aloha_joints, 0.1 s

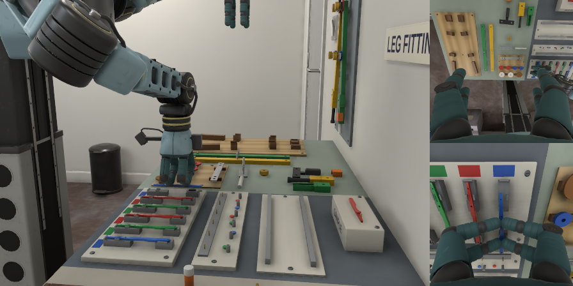R joints 55 44 -95 118 52 -77 -10, 324 -124 17, 0 0 -100, 0 100 0, 0, tips 19 -7 109, 19 7 109, -19 7 109, -19 -7 109. L joints 115 39 -92 102 -68 99 -25, 434 125 382, 0 0 -100, 0 -100 0, 112, tips 19 66 131, 19 -66 131, -19 -66 131, -19 66 131. Torso joints 774. Base. Camera 515 -957 316, -13 97 -23, 99 13 -1
[2.001, 0.675, -1.611, 1.788, -1.192, 1.721, -0.436, 1.00, 0.019, 0.066, 0.131, 0.019, -0.066, 0.131, -0.019, -0.066, 0.131, -0.019, 0.066, 0.131, 0.951, 0.768, -1.664, 2.054, 0.911, -1.343, -0.181, 0.00, 0.019, -0.007, 0.109, 0.019, 0.007, 0.109, -0.019, 0.007, 0.109, -0.019, -0.007, 0.109, 0.774, 0.000, 0.000, 0.000]

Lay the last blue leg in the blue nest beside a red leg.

[2.002, 0.674, -1.611, 1.786, -1.191, 1.722, -0.437, 1.00, 0.019, 0.066, 0.131, 0.019, -0.066, 0.131, -0.019, -0.066, 0.131, -0.019, 0.066, 0.131, 0.951, 0.754, -1.693, 2.063, 0.898, -1.338, -0.142, 0.00, 0.019, 0.000, 0.104, 0.019, -0.003, 0.101, -0.019, -0.002, 0.102, -0.019, 0.001, 0.103, 0.773, 0.000, 0.000, 0.000]
